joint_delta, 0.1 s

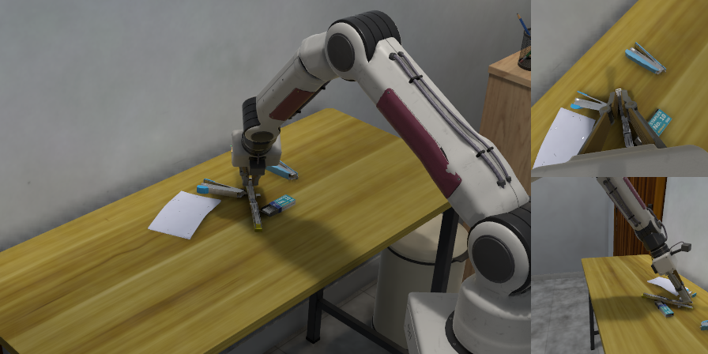R joints 51 55 84 -63 21 89, 413 -617 39, 6 -57 -82, -99 -11 0, 9. Camera 411 1055 1033, -2 -86 -51, -100 0 3

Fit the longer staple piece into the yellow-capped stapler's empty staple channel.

R500501499500500500515
